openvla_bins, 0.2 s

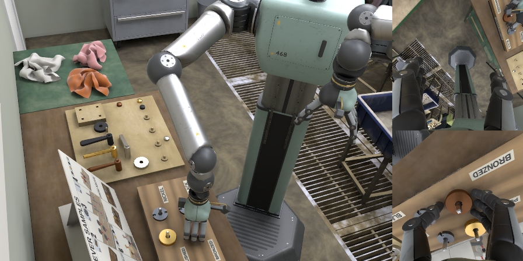R -3 304 1294, -6 73 68, -9 67 -73, 60, tips 0 -37 145, 23 35 147, 0 41 147, -23 33 146. L 354 -9 1123, -6 73 68, -95 -25 18, 126, tips 0 76 145, 23 -74 147, 0 -74 147, -23 -74 147. Base. Camera 1160, 6 -73 -68

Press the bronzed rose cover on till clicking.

128 125 125 128 128 128 117 128 128 128 128 127 128 128 127 128 128 127 128 128 128 128 128 128 128 255 128 128 128 128 128 128 128 128 128 128 128 128 128 128 128
